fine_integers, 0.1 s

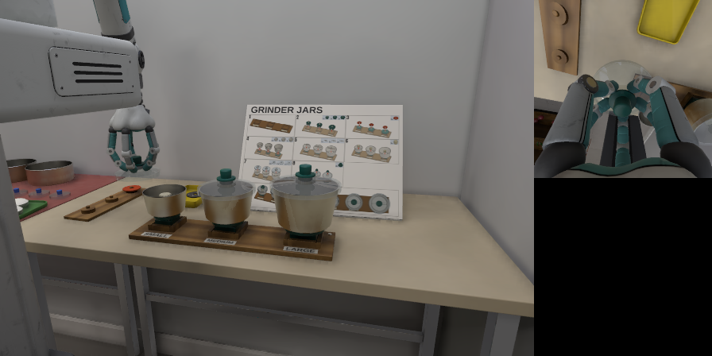R 502 151 146, 0 0 -100, -64 -77 -1, 34, tips 0 -25 146, 23 -7 146, 15 20 146, -15 21 146, -25 -7 146. Base. Camera -237 -368 346, 93 23 -27, 24 -97 -1
50229,15061,14639,-29460,10740,-45,3447,0,-2466,14614,2266,-746,14584,1466,2043,14593,-1526,2093,14595,-2542,-728,14571,0,0,0

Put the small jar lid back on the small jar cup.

48011,11012,17036,-29507,10755,11,2005,0,162,13046,-1004,342,12298,-652,-860,12260,616,-825,12177,827,222,12295,-1,16,5
